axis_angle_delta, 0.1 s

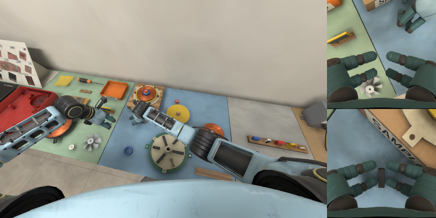R 494 116 8, 33 17 -93, 46 -89 0, 15, tips 19 -16 109, 19 15 109, -19 15 109, -19 -15 109. L 435 262 115, 26 -23 -94, -65 -76 0, 14, tips 19 15 109, 19 -15 109, -19 -16 109, -19 16 109. Base. Head -4 57. Camera 123 -2 672, 54 -4 -84, -6 -100 0

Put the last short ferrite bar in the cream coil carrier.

right position: 0.0 0.0 0.0; gripper: 0.5; thumb: 0.0 0.5 0.0; index: 0.0 -0.5 0.0; middle: 0.0 -0.5 0.0; ring: 0.0 0.5 0.0
left rotation: -0.15 0.59 -0.79 0.2; thumb: 0.0 0.1 0.0; index: 0.0 0.0 0.0; middle: 0.0 0.0 0.0; ring: 0.0 0.0 0.0
base: 0.0 0.0 0.0
head: 0.2 0.1
